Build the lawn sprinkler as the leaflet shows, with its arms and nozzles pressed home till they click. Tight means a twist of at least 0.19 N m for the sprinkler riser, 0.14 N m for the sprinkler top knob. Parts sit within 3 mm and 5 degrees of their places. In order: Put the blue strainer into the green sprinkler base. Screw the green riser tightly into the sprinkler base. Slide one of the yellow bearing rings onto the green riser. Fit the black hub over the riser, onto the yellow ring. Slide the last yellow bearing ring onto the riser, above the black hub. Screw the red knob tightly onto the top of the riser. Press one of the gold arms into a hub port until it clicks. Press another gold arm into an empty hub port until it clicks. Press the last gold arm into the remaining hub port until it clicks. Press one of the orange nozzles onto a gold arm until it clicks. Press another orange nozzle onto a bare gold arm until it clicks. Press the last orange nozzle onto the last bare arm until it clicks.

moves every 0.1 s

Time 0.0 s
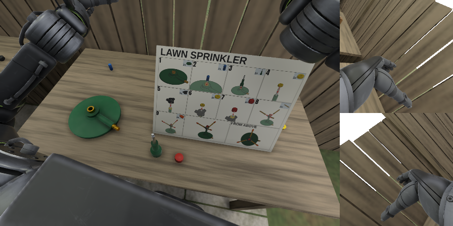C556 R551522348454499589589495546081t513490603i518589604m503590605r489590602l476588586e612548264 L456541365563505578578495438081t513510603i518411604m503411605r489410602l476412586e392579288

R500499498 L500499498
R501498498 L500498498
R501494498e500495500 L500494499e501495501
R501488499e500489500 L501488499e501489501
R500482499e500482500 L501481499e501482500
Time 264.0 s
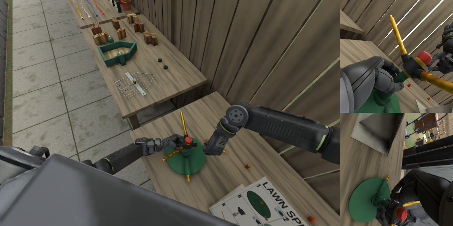C556 R538647304465588531481526405000t513532604i514543605m505537562r491534555l482533550e605576265 L519669312586504449449501414016t512475604i520446605m505446605r491464547l482465543e434624268

Rt500505500
Rt500503499i500498499
Rt500508497i501492497m500500499r500500499l501500499 L499499499
Rt501512495i502487495m500500497r500500497l501500498
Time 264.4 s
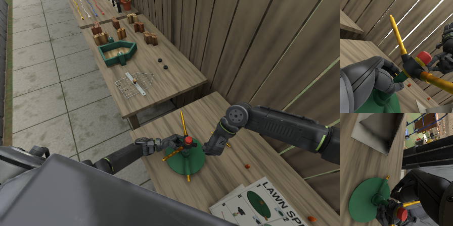C556 R538647304465588531481526405000t512534604i514543605m505537562r491534555l482533549e605577265 L519669312586504449449501414016t512475604i520446605m505446605r491464547l482465543e434624268

Rt501512495
Rm500500497l501500498
Rm500500497r500500498l501500498
Rt502509496i502490496r500500498l500500498
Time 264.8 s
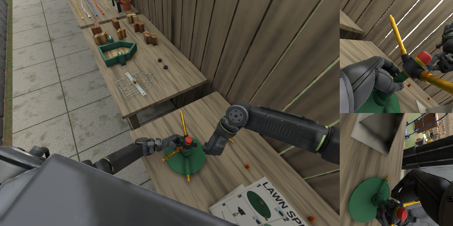C556 R538647304465588531481526405000t512535604i514542605m505537558r491534552l483533547e605577265 L519669312586504449449501414016t512475604i520446605m505446605r491464547l482465543e434624268

Rt501502499i501497499m500500497r500500498l500500498
Ri501498499r500501498
Rm500500499r500501499l500501499 Lt502481493i498512496
Rm500500501r500501500l500501500
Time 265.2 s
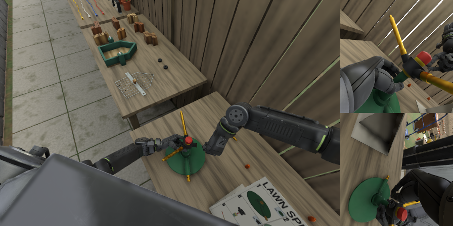C556 R538647304465588531481526405000t512534604i515543605m505537555r492534550l482534545e605577265 L519669312586504449449501414016t512475604i519446605m505446605r491464547l482465543e434624268

R500499499
R503497498
R506495497l500500501
R508495496
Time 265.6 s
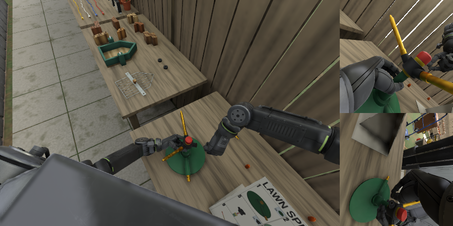C556 R539646303465588531481526405000t512534604i515543605m505537557r492535550l482534546e606576264 L519669312586504449449501414016t512475604i519446605m505446605r491464547l482465543e434624268

R507495496r500500501
R505497497
R503498498m500500501
hold
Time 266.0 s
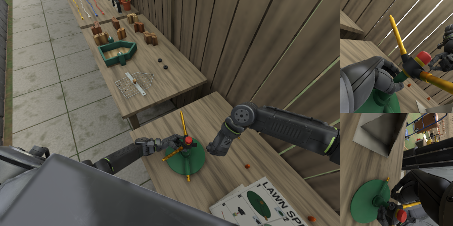C556 R541646303465588531481526405000t512534604i515543605m505537557r492535551l482534546e607575263 L519669312586504449449501414016t512475604i519446605m505446605r491464547l482465543e434624268

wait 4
R499499499
R499498499
Re502503501 Le494506500
Re503506500 Le490511499
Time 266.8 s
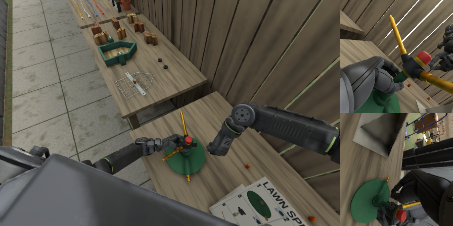C556 R541644303465588531481526405000t512534604i515543605m505537557r492535551l482534546e607574263 L519667312586504449449501414016t513475604i519446605m505446605r491464547l482465543e434623268

Re504509500 Le485515498
Re504510500 L499498499e484516498
Re504512500 Le484518498
Re504513500 L499499499e484518499
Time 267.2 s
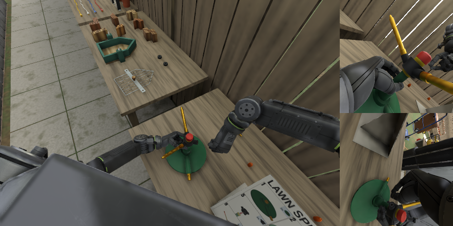C556 R541637303465588531481526405000t512534604i515543605m505537557r492535551l482534546e609570263 L519660312586504449449501414016t512475604i519446605m505446605r491464547l482465543e429621267

Ri500497499e504513500 Le485518500
Re503511500 Le487517501
R499500499e502510500 Le489514501
R500500499e502508500 Le492511501
